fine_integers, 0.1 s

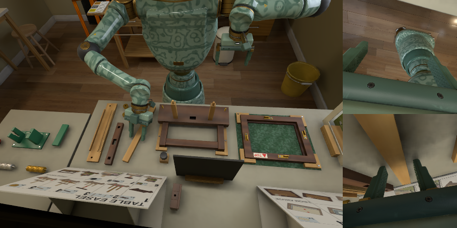R 622 -138 869, 57 -13 -81, 23 97 1, 48. L 327 252 1044, 0 0 -100, 0 -100 0, 110. Base. Camera 991 116 1584, -57 -13 -81, -12 99 -8
62179,-13833,86878,2941,25073,-829,4786,32747,25150,104414,31371,29,-37,11000,0,0,0

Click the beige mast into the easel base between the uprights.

62128,-13818,86869,2944,25073,-828,786,32745,25153,104408,31372,29,-37,11000,2,10,1
